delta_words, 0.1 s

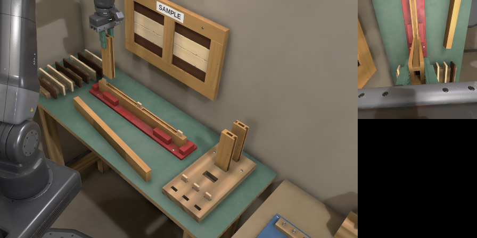R -215 708 1199, 0 100 0, -68 0 -74, 22. Base. Camera 973, 5 66 75, 100 -8 0

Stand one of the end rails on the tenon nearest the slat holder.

R left 24 down 18 away 26 tipaway 0 close 22 B500500500
